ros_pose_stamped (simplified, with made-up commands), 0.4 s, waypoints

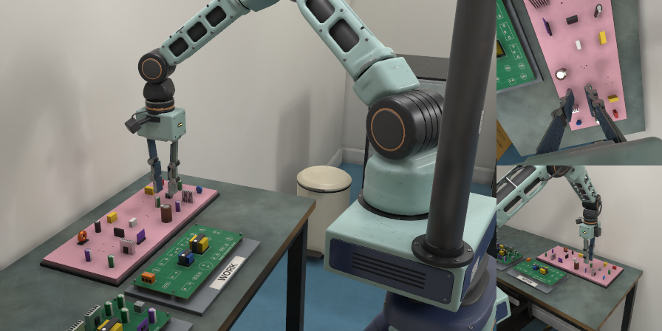R 582 -5 64, 0 0 -100, 99 14 0, 28. Base. Camera -236 931 630, 49 -78 -39, -85 -53 0
pose: {position: {x: 0.5818, y: -0.0050, z: 0.0644}, orientation: {x: -0.654, y: -0.756, z: 0.000, w: 0.001}}
gripper: {position: 0.0276}
base: {forward: 0.0000, left: 0.0000, turn_left: 0.000}

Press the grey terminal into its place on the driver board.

pose: {position: {x: 0.6146, y: -0.0550, z: 0.0457}, orientation: {x: -0.655, y: -0.756, z: 0.000, w: -0.003}}
